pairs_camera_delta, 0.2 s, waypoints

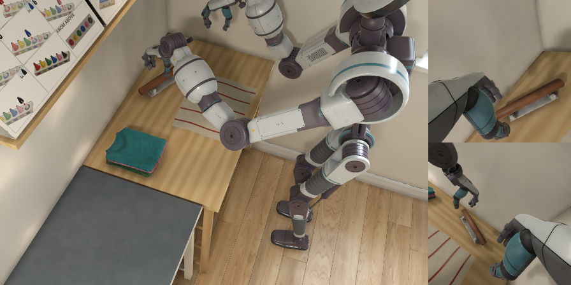R 13 -531 1898, -5 59 80, -97 -24 11, 56, tips 22 20 153, 30 96 155, 6 97 155. L -247 -329 1882, -5 60 80, 77 54 -35, 64, tips 21 -16 153, 30 -100 155, 6 -101 155. Base. Camera 2302, 6 -59 -80

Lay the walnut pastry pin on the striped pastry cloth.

R: position x=+0 y=+0 z=+0 rotation rx=-0.1 ry=+0.0 rz=+0.0 grip=-1 thumb thumb_x=+0 thumb_y=+0 thumb_z=+0 index index_x=+0 index_y=+0 index_z=+0 middle middle_x=+0 middle_y=+0 middle_z=+0 | L: position x=+5 y=-25 z=+47 rotation rx=+0.3 ry=+1.7 rz=+2.5 grip=-1 thumb thumb_x=+0 thumb_y=+0 thumb_z=+0 index index_x=+0 index_y=-1 index_z=+0 middle middle_x=+0 middle_y=+0 middle_z=+0 | base forward=+0 left=+0 turn_left=+0.0
